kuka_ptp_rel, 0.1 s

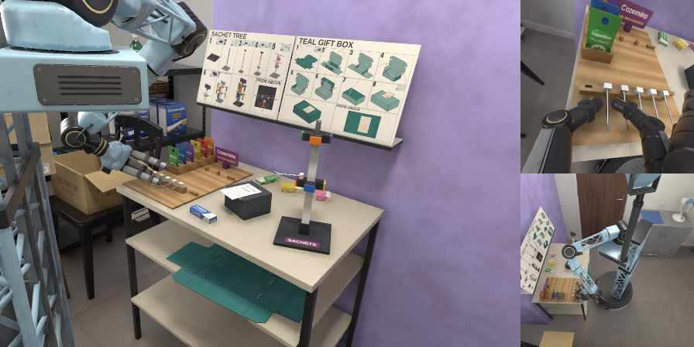R joints -53 93 43 110 50 -96 56, 217 543 48, 74 19 -65, 44 -86 25, 13, tips 0 -20 176, 30 124 157, 0 17 178, -30 125 157. Torso joints 730. Base. Camera 111 -694 552, 39 84 -37, 92 -39 7

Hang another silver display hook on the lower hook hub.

PTP_REL {A1 0.07, A2 0.03, A3 -0.12, A4 -0.10, A5 -0.11, A6 0.15, A7 -0.04}
GRIP(13.5)
